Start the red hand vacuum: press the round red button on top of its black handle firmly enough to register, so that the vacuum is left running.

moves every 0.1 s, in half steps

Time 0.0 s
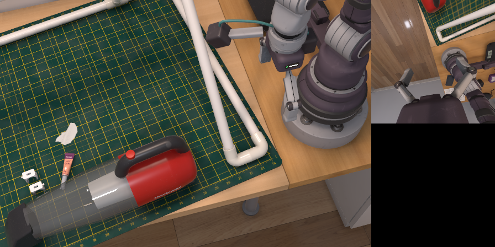C560 R526643346500600500475500597092e558611378

R500500500500500500482
R491502499498498501500
R480504497496496501463
R454510491495494504500
R428518488493492509460
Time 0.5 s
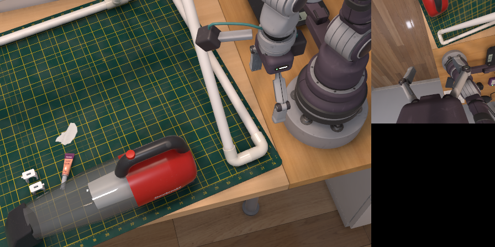C560 R521644345499600498473502596078e556611377

R407528485492490512460
R396534485490490514460
R390538485491490516460
R389542488492492518460
R391546489494492519460
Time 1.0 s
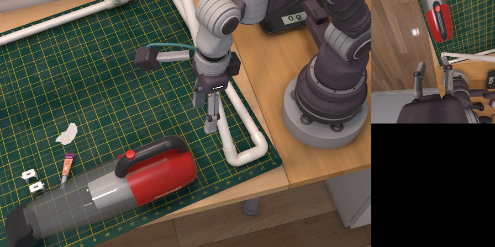C560 R500651342490599491466505594037e544615371

R394550490494492519463
R395556494495494521500
R398560495495494521500
R405560497498494522500
R416558497499496520500
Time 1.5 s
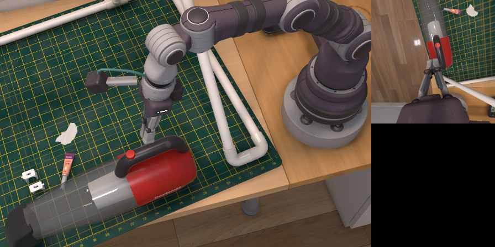C560 R476665340475596487460502592000e531625367

R434548499500496517500
R455534499498498511500
R474520499498498507500
hold
hold
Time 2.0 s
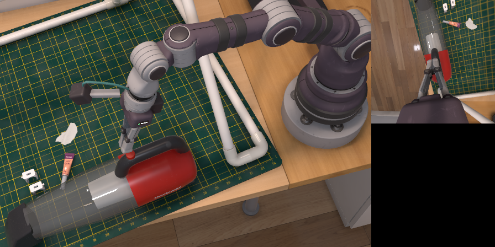C560 R468671340469594486459500591000e526631366

R498500501
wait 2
R500502500
R500510500
R501520502
R501528502
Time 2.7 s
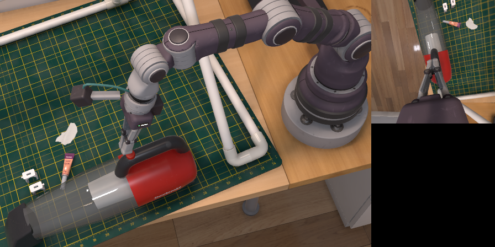C560 R468673340469594486459500591000e526631366

R501530502
R501528502
R500522500
R500518500
R500516500
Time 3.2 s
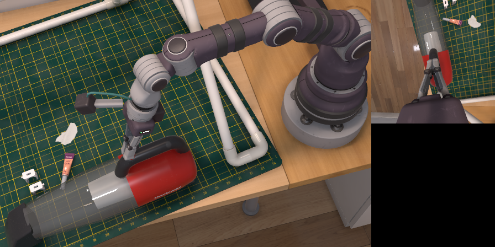C560 R468679340469594486459500591000e526631366

hold
hold
hold
R500498500
R500484500500500500540
R503460503500500500540
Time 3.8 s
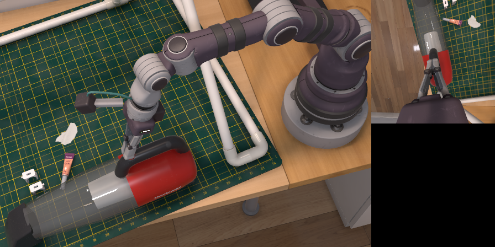C560 R468678340469594486459500591000e526631366

R510438505500500500540
R525426510500500500540
R538428516500500500540
R553438523500500500540
R558450525500500500540
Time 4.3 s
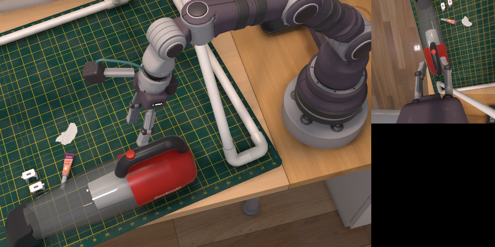C560 R475662344469594486459500591037e532623369

R551466524500500500540
R538478516502500499540
R522490509502500499540
R510496505499500498533
R503500501
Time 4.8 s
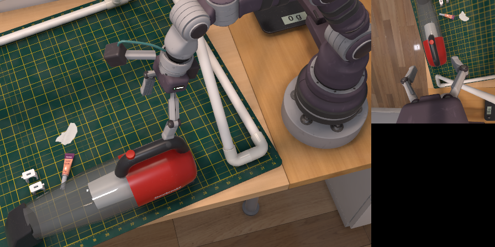C560 R482658347469594486459500591081e540617372

hold
hold
hold
hold
hold
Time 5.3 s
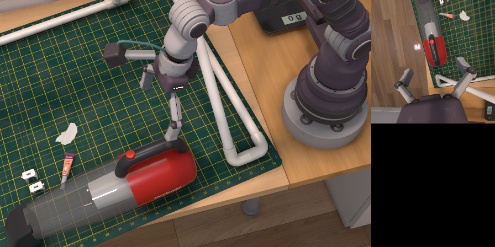C560 R482659346469594485459501591092e540617372

hold
hold
hold
hold
hold
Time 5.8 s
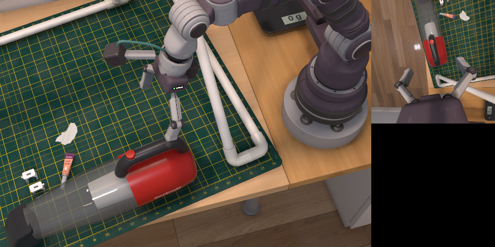C560 R482659346469594485459501591092e540617372

done
